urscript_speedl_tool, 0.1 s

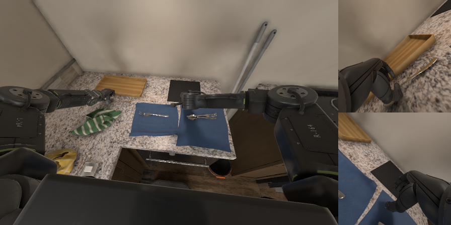R 82 527 443, 0 99 15, 0 -15 99, 37, tips 12 15 104, 17 64 105, 3 64 105, -10 65 102, -23 66 92. L -392 589 546, 4 97 24, -15 25 -96, 9, tips 15 -24 90, 15 -55 92, 5 -37 62, -8 -34 55, -18 -32 50. Base. Head 6 54. Camera 1541, 0 81 58, 100 0 0

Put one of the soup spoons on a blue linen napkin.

speedl(in_tool([0.000, 0.000, 0.000, 0.00, 0.00, 0.00]), a=5) # right
rq_move(137) # right
set_thumb([0.000, 0.000, 0.000]) # right
set_index([0.000, 0.000, 0.000]) # right
set_middle([0.000, 0.000, 0.000]) # right
set_ring([0.000, 0.000, 0.000]) # right
set_little([0.000, 0.000, 0.000]) # right
speedl(in_tool([0.000, 0.012, 0.048, 0.00, 0.00, 0.00]), a=5) # left
rq_move(227) # left
set_thumb([0.000, 0.000, 0.000]) # left
set_index([0.000, 0.000, 0.000]) # left
set_middle([0.000, 0.000, 0.000]) # left
set_ring([0.000, 0.000, 0.000]) # left
set_little([0.000, 0.000, 0.000]) # left
set_base([0.000, 0.000, 0.00])
set_head([0.00, 0.00])
